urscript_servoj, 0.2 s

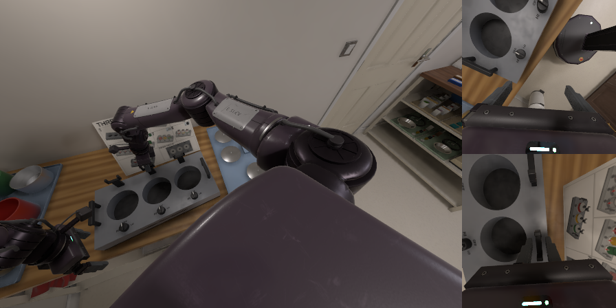R joints 81 11 -108 47 -58 12 64, 634 -75 134, 9 19 -98, 92 -39 1, 26. L joints 110 42 -128 112 -62 5 -113, 436 195 214, 0 -1 -100, -100 -1 0, 110. Torso joints 920. Base. Head -49 55. Camera 105 -53 760, 37 -43 -82, -76 -65 0
servoj([1.4205, 0.1860, -1.8856, 0.8205, -1.0163, 0.2060, 1.1136]) # right
rq_move(195) # right
servoj([1.9217, 0.7273, -2.2300, 1.9580, -1.0796, 0.0884, -1.9663]) # left
rq_move(0) # left
set_torso([0.920])
set_base([0.000, 0.000, 0.0000])
set_head([-0.8614, 0.9616])

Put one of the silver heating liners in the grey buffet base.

servoj([1.4742, 0.2317, -1.8514, 0.9107, -1.0752, 0.1893, 1.1399]) # right
servoj([1.9220, 0.7277, -2.2301, 1.9591, -1.0797, 0.0879, -1.9659]) # left
set_base([0.000, 0.000, 0.0003])
